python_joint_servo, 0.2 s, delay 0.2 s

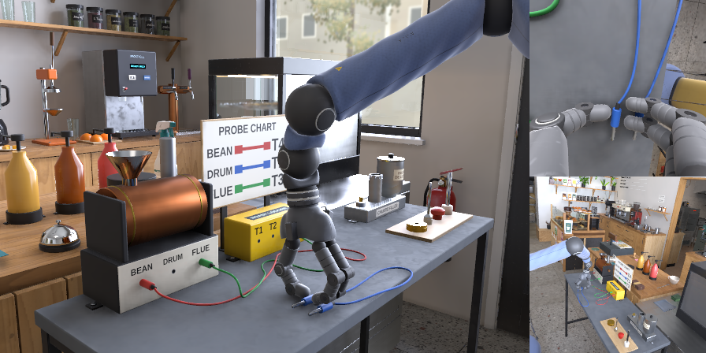R joints 122 20 -126 109 -60 30 -13, 674 -54 6, -17 -1 -99, -98 -14 17, 20, tips 0 -22 158, 15 21 160, -15 21 160. Torso joints 566. Base. Camera 87 552 397, 76 -63 -19, -64 -77 1
arm.servo_j([2.123, 0.341, -2.195, 1.903, -1.044, 0.522, -0.222])
arm.gripper.move(0.020)
arm.move_thumb(0.000, -0.022, 0.158)
arm.move_index(0.015, 0.021, 0.160)
arm.move_middle(-0.015, 0.021, 0.160)
torso.move(0.566)
base.move(0.000, 0.000, 0.000)

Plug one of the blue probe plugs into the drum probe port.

arm.servo_j([2.120, 0.341, -2.195, 1.905, -1.043, 0.518, -0.221])
arm.gripper.move(0.011)
arm.move_thumb(0.000, -0.018, 0.158)
arm.move_index(0.015, 0.016, 0.160)
arm.move_middle(-0.015, 0.016, 0.160)
